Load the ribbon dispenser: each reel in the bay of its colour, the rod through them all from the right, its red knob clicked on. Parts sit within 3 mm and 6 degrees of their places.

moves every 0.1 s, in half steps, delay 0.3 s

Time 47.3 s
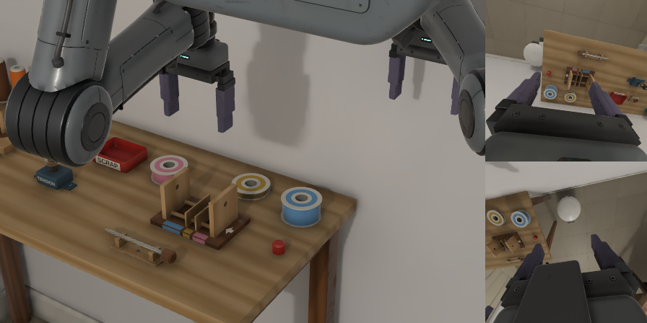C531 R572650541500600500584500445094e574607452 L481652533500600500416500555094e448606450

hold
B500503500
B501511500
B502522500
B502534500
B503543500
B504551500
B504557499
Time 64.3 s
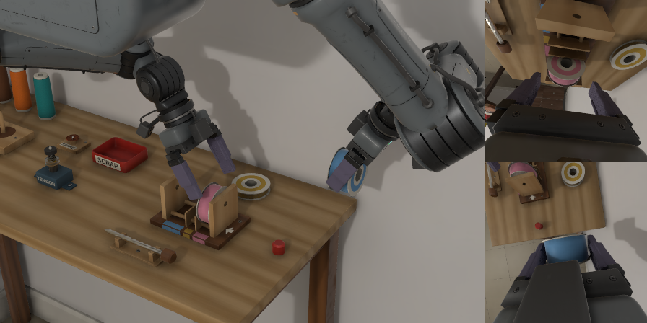C531 R543694557458587527555500584081e560619468 L484703568542587475558496581094e384630565

L522484545547548482500
L522486547549550481500
L525486548547550482500
L525484548547550482500
L524486546549550481500
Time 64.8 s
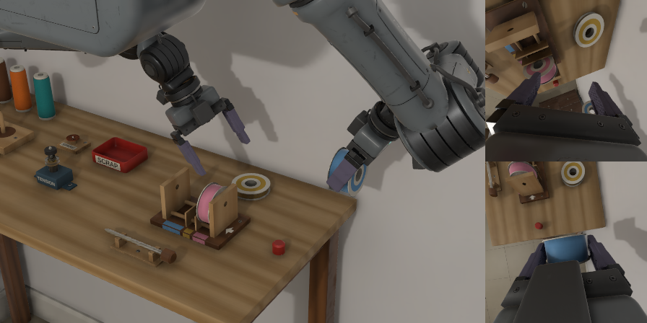C531 R543694557459587527555500584081e560619468 L489695579547587490581461545094e382626572

L520492541549550481500
L519498538549550481500
L516510530547550482500
L511524524547548482500
L507534519548550479500
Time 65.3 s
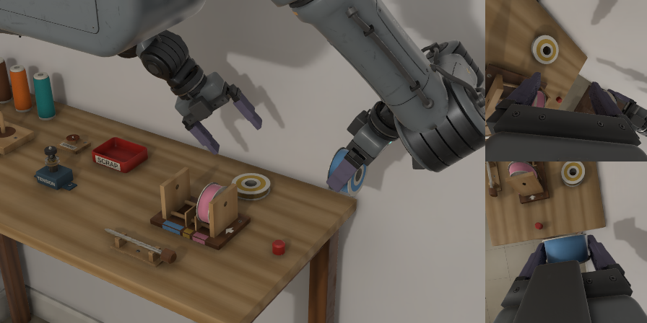C531 R543694557459587527555500584081e560619468 L496692591561579502578441481094e380621580

L505540513549550481500
L505542513549550481500
L504542511549550481500
L504542511549550481500
L504542509547548482500
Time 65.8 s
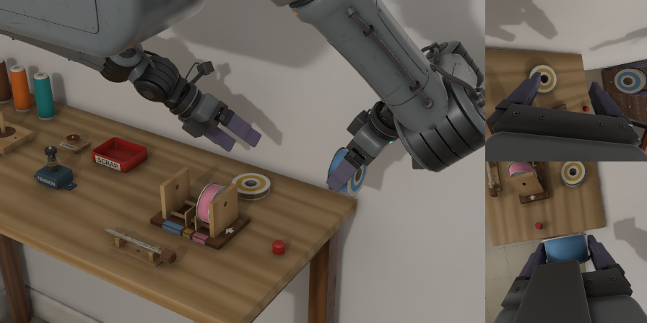C531 R543694557459587527555500584081e560619468 L499701597575566503544452424094e380619583

L504538509543544483500
L503532507537540486500
L502524506528530489500
L501516504517518494500
L500508500508508499500
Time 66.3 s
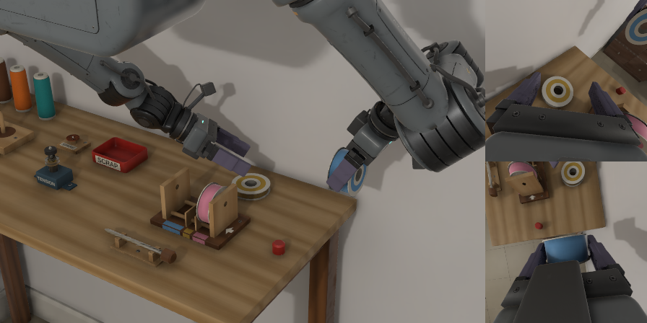C531 R543694557459587527555500584081e560619468 L500712600585552491497488401094e390620585

hold
L498500501
hold
L500502500
L502508499
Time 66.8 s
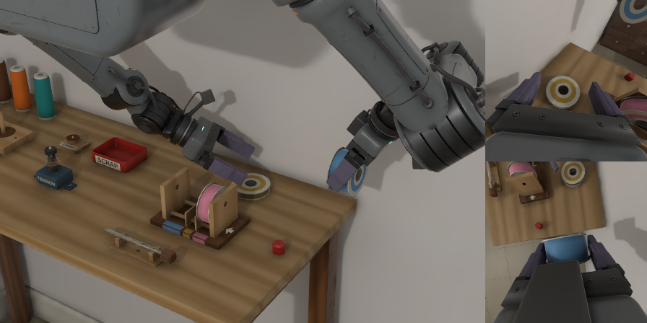C531 R543694557458587527555500584081e560619468 L500715601585550487485501401094e396620586

L502516499
L504528500
L508536499
L512534498499498498500
L515526499
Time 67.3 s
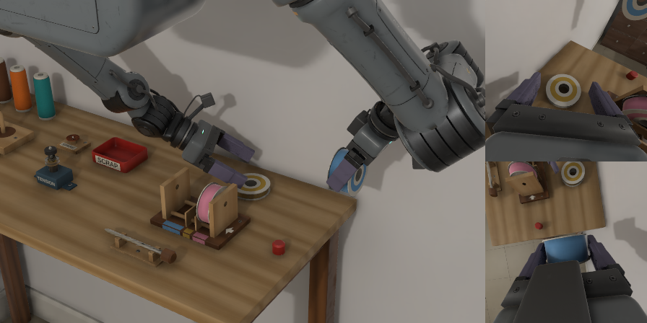C531 R543694557459587527555500584081e560619468 L500717601585550487485500401094e398621585

L511516500
L508508499501500502482
L504506500
hold
hold
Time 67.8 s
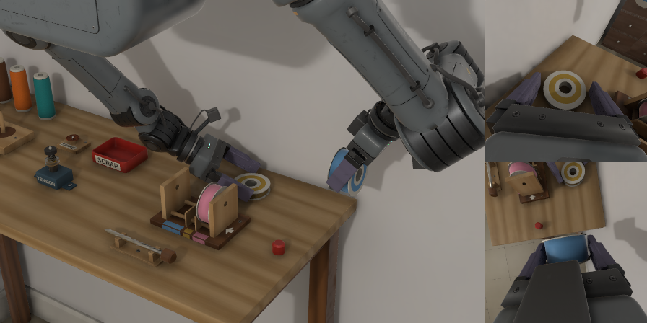C531 R543693557459587527555500584081e560619468 L503725600586550487486500401094e409624580

hold
hold
hold
hold
L500500500500500500495
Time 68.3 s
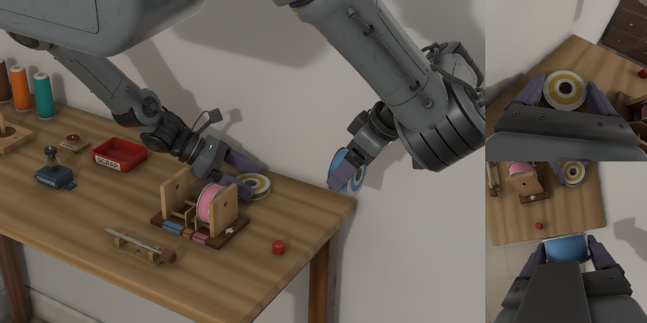C531 R543694557459587527555500584081e560619468 L503725600586550488486500401079e410625580

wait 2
L500492500
L502480499498498501500
L500468500491492504500
L498460501483484506500
L495460504473472508500
L495466504462462513500
L495472504457456517500
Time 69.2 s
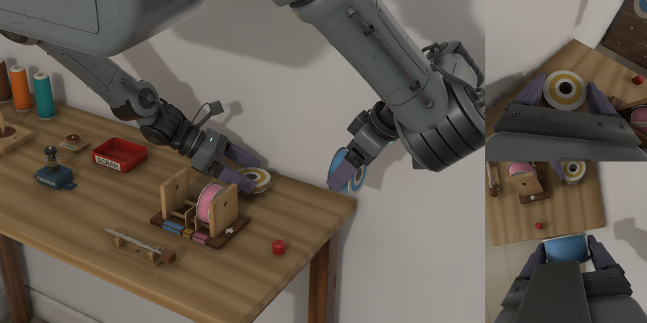C531 R543693557458587527555500584081e560619468 L504720600585552489490495401079e404623582

L493474505455452517500e460504485
L493474505453450518500e468506482
L493476503453452518500
L493474503453452518500
L489474498453450518500
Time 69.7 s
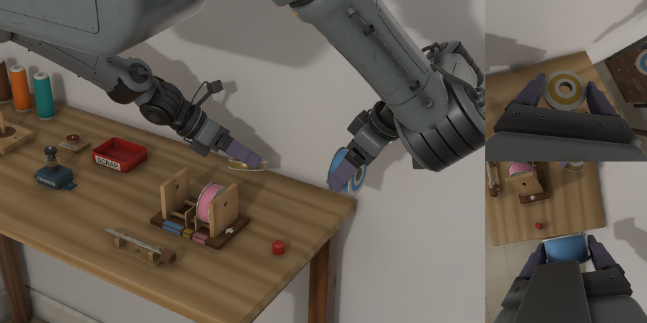C531 R543693557458587527555500584081e560619468 L502711601579562501532460414079e391622582

L485474489453450518500
L479474480453452516500
L473472474453452516500
L467472465453450518500
L468470461451450519500
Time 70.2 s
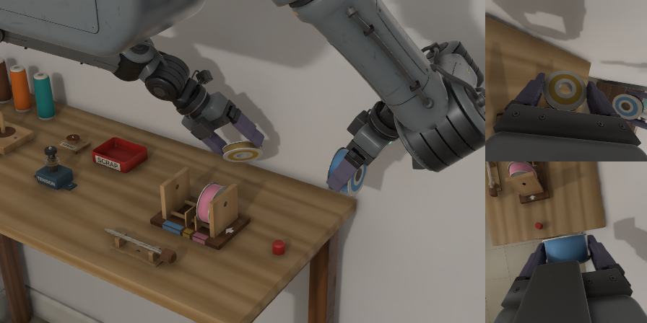C531 R543694557458587527555500584081e560619468 L498704600565576504572441463079e385623579

L467470459451452519500
L467472459451452519500
L466476455451452519500
L465488447451452519500
L463500443453452518500
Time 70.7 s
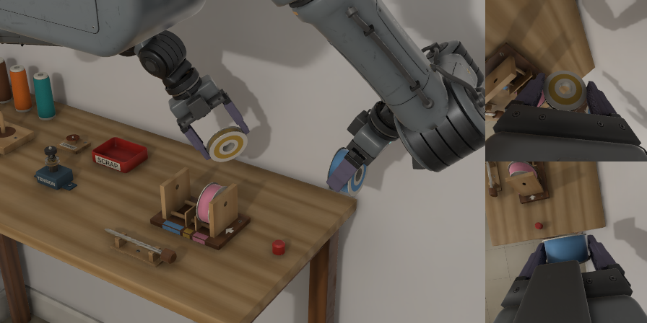C531 R543693557458587527555500584081e560619468 L489695590551586495584452527079e381624575

L465510443456454515500
L469516448462460513500
L479512461472472511500
L486508475481484507500
L494504490491492504500
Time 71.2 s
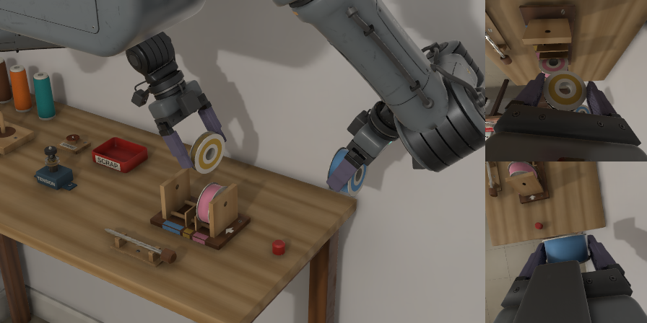C531 R543694557458587527555500584081e560619468 L479694576543588478564488576079e380627568

hold
hold
hold
L501506502
L501512502
L500524500
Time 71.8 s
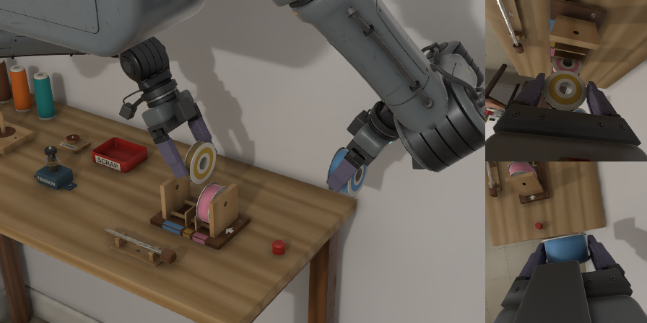C531 R543694557459587527555500584081e560619468 L476696571541587472555500583079e379628565

L500536500e505508485
L500546500
L500552500
L499550503
L500542500
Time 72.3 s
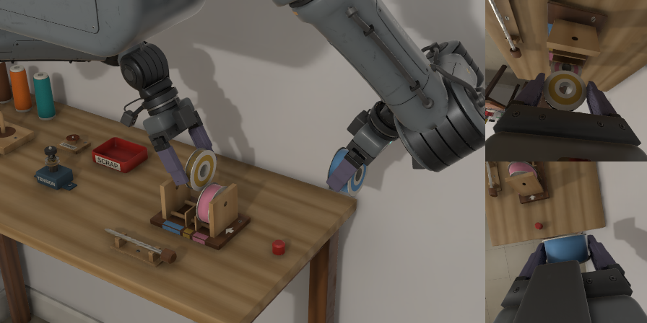C531 R543694557459587527555500584081e560619468 L476701572541587472556500583079e380629564

L500534500
L500526500
L500518500
L500512500500498500515
L500506500
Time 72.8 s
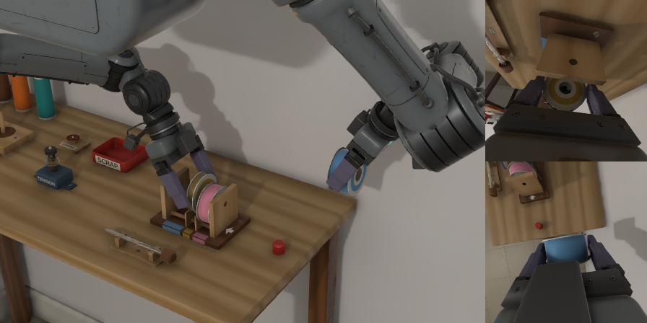C531 R543694557459587527555500584081e560619468 L476714572541587472556500583079e383631562

L500504500
hold
hold
hold
hold
